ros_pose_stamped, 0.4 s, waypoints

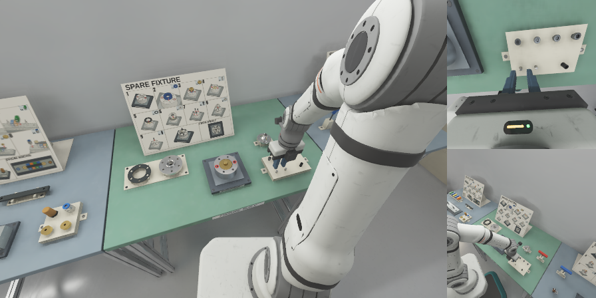R 413 -64 918, 0 0 -100, 29 -96 0, 22. Camera 1 150 1489, 65 0 -76, 0 -100 0
pose: {position: {x: 0.4128, y: -0.0639, z: 0.9178}, orientation: {x: 0.989, y: 0.147, z: -0.002, w: 0.000}}
gripper: {position: 0.0222}

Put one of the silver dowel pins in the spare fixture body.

pose: {position: {x: 0.4102, y: -0.0626, z: 0.8838}, orientation: {x: 0.989, y: 0.147, z: -0.002, w: 0.000}}
